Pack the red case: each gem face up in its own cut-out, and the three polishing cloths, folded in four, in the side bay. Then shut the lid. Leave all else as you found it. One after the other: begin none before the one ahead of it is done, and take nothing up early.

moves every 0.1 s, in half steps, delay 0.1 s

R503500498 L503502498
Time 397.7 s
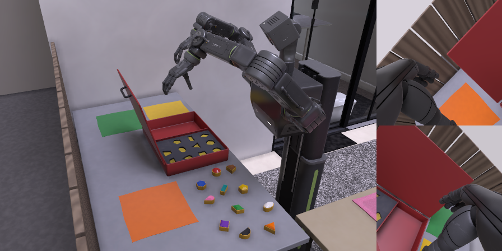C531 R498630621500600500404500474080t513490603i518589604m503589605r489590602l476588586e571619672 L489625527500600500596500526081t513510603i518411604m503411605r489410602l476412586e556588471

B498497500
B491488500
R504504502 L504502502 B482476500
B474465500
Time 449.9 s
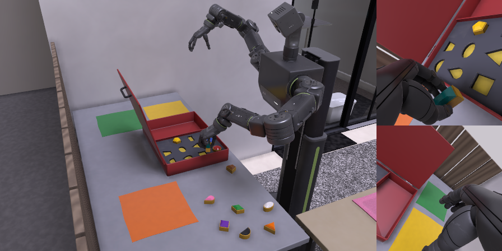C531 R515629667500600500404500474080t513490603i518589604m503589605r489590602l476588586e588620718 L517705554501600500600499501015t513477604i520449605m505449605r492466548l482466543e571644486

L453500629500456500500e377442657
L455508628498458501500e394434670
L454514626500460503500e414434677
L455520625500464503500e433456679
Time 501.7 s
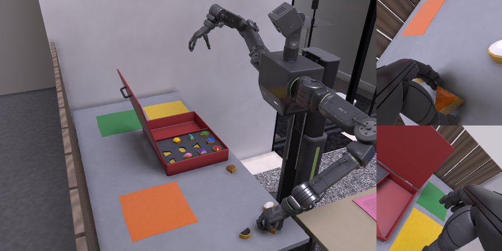C531 R516629666500600500404500474080t513490603i518589604m503589605r489590602l476588586e588620718 L572734455500600499599499488049t512491605i520430605m506430605r492467556l482467550e650647471

Li500505500
Lt500496500i500505500m500505500
Lt500496500i500505500m500505500
Lt500496500i500505500m500505500
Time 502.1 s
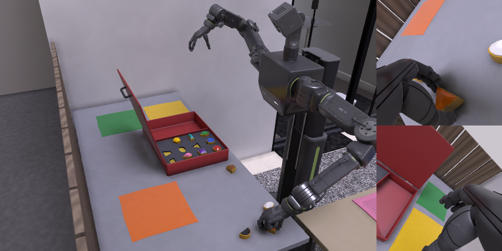C531 R516629666500600500404500474080t513490603i518589604m503589605r489590602l476588586e588620718 L572734455500600499599499488036t512486605i520437605m506437605r492467556l482467550e650647471

Lt500495500i500505500m500505500
Lt500495500i500505500m500505500
Lt500498500i500505500m500505500
Lt500500499i500499500m500505500
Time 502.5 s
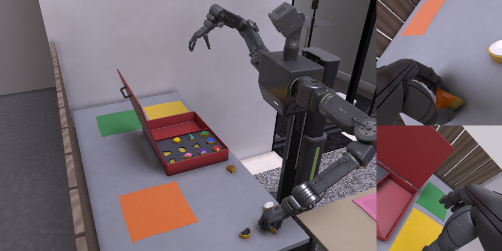C531 R516629666500600500404500474080t513490603i518589604m503589605r489590602l476588586e588620718 L572734455500600499599499488029t512483605i520441605m506442605r492467556l482467550e650647471

Li500499500m500505500
Lm500506500
Lt500499500m500506500
Lm500507499
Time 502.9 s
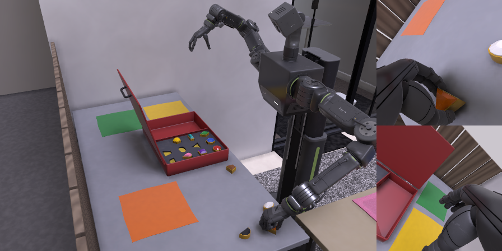C531 R516629666500600500404500474080t513490603i518589604m503589605r489590602l476588586e588620718 L572734455500600499599499488029t512485604i520441606m506447606r492467556l482467550e650647471

Lm500507499
Lt500494499i499503499m500503498
Lt501488498i499506499m499503498r500499498l500500499
L500500503t501482496i499508498m499506496r500500497l500500498
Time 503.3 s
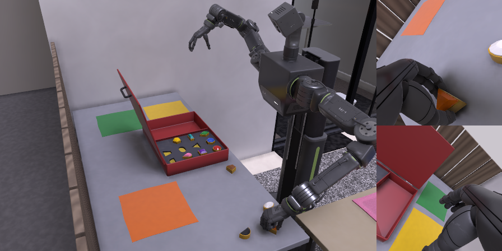C531 R516629666500600500404500474080t513490603i518589604m503589605r489590602l476588586e588620718 L572734455500600499599499488027t513485604i520441605m505449606r492466555l482467550e650647471

L498482507t501485497i499507498m500506497
L493460515t500489498i499505499m500506498r500500498l501500498
L485438531r500500498l501500498
L475424551r500500498
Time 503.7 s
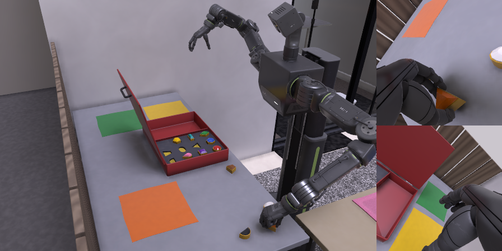C531 R516629666500600500404500474080t513490603i518589604m503589605r489590602l476588586e588620718 L571730457500600499599500488025t513483604i520442605m505449606r492466552l483467547e653646472

L464422569r500500498l500500498
L456426585t500488498i499506499m500506497r500500498
L450436594500496500500t500486498m500507497r500500498l500500498
L446444602501492502500t500485497i499507498r500499498
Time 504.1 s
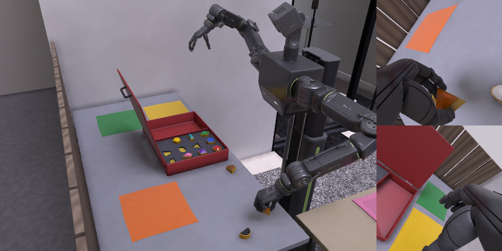C531 R516629667500600500404500474080t513490603i518589604m503589605r489590602l476588586e588620718 L565718469501600499599499489025t513483604i520442605m505449606r492467550l482467545e655644473

L444452606503490500500l500499499
L442458607503488500500r500499499l500499499
L442462610501486502500r500499499
L440466611501484502500
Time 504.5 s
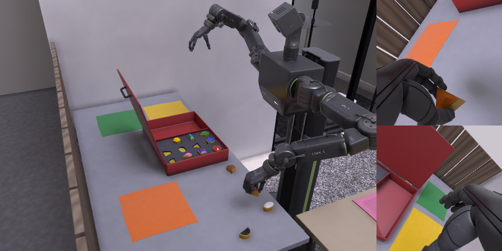C531 R516629667500600500404500474080t513490603i518589604m503589605r489590602l476588586e588620718 L557710485501600499600499494024t513483604i521443605m505449606r492465548l482466543e649643471

L441470613501482502500
L440474614501482502500
L440478614501482502500
L440482614501482502500t499486497r499499499l500499499e362496485
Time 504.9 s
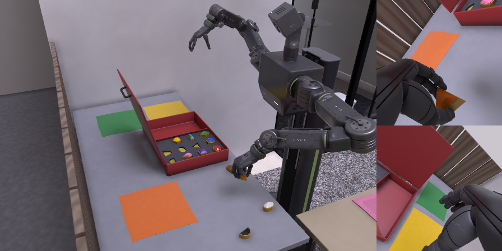C531 R516629667500600500404500474080t513490603i518589604m503589605r489590602l476588586e588620718 L548705502501600499600499503024t513483604i521443605m505449606r492465548l482466543e634644467

L440484614501480502500e348490493
L440486614501480502500e339488507
L441488615501480502500e334492521
L441490615501480502500
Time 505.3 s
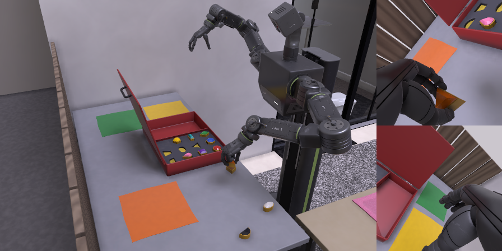C531 R516629667500600500404500474080t513490603i518589604m503589605r489590602l476588586e588620718 L538703519501600500599499514024t512482604i521443605m505449606r491464547l482465542e611643467

L441494618501480502500e328492553
L441498618501482502500e329472571
L441502618501482502500e330452593
L441504615500482500500e341432607
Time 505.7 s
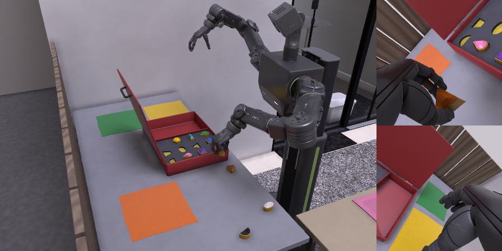C531 R516629666500600500404500474080t513490603i518589604m503589605r489590602l476588586e588620718 L529702537500600501597500524024t512482604i521443605m505449606r491464547l482465542e585640476

L440508614498484501500e354426622
L441512613498484501500e369424639
L443516614498486501500e386428649
L443522614501486502500e403436656
